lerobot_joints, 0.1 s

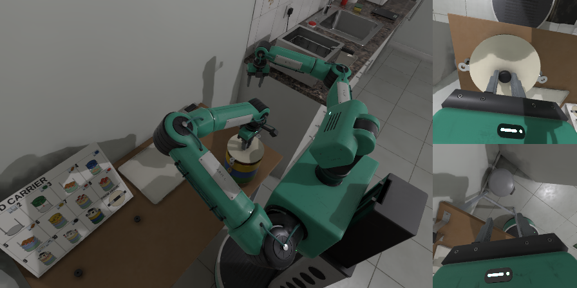R joints 101 66 -97 86 -86 93 -113, 607 -499 180, 1 0 -100, -73 -68 -1, 55. L joints 117 2 -101 111 -68 72 100, 377 -106 199, 1 0 -100, 4 100 0, 27. Torso joints 576. Base. Camera 93 538 1034, 36 -52 -78, -76 -65 8
{"right_j1.pos": 100.8, "right_j2.pos": 65.9, "right_j3.pos": -96.7, "right_j4.pos": 86.3, "right_j5.pos": -85.9, "right_j6.pos": 92.9, "right_j7.pos": -112.5, "right_grip.pos": 50, "left_j1.pos": 116.9, "left_j2.pos": 2.4, "left_j3.pos": -101.1, "left_j4.pos": 111.0, "left_j5.pos": -68.1, "left_j6.pos": 72.3, "left_j7.pos": 100.4, "left_grip.pos": 24, "t1.pos": 576.5, "forward.pos": 0.0, "left.pos": 0.0, "turn_left.pos": 0.0}

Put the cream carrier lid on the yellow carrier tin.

{"right_j1.pos": 100.8, "right_j2.pos": 65.9, "right_j3.pos": -96.7, "right_j4.pos": 86.4, "right_j5.pos": -85.9, "right_j6.pos": 92.9, "right_j7.pos": -112.5, "right_grip.pos": 50, "left_j1.pos": 116.6, "left_j2.pos": 2.2, "left_j3.pos": -101.6, "left_j4.pos": 111.1, "left_j5.pos": -68.5, "left_j6.pos": 71.9, "left_j7.pos": 100.6, "left_grip.pos": 0, "t1.pos": 576.5, "forward.pos": 0.1, "left.pos": -0.1, "turn_left.pos": 0.0}
